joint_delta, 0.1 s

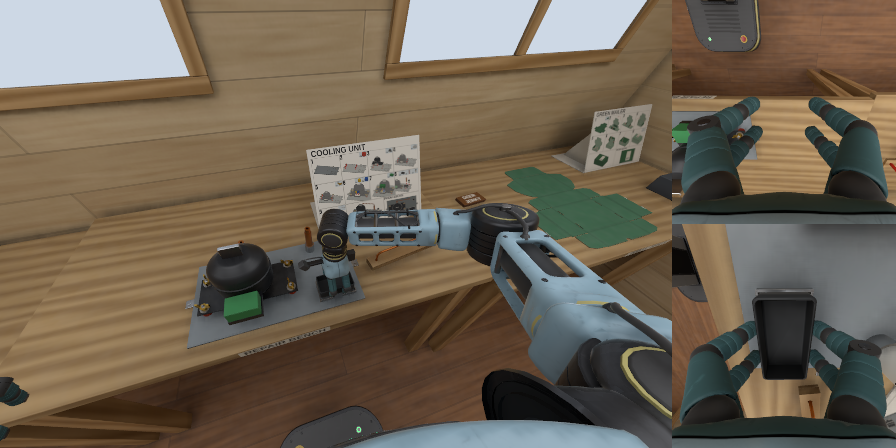R joints 71 35 -92 98 72 -80 65, 449 -113 49, 0 -1 -100, 100 0 0, 51, tips 19 -33 131, 19 34 131, -19 34 131, -19 -33 131. L joints 74 116 -65 135 103 -93 -69, 273 411 250, -1 0 -100, 1 100 0, 50, tips 18 33 131, 19 -33 131, -19 -33 131, -19 33 131. Torso joints 774. Base. Camera 130 -21 626, 67 -20 -72, -28 -96 0

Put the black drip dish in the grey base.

R498502499499499503497485t500510498i500484497m500484497r500515497 L500500500500500500500501t500500500i500500500m500500500r500500500 B500500500
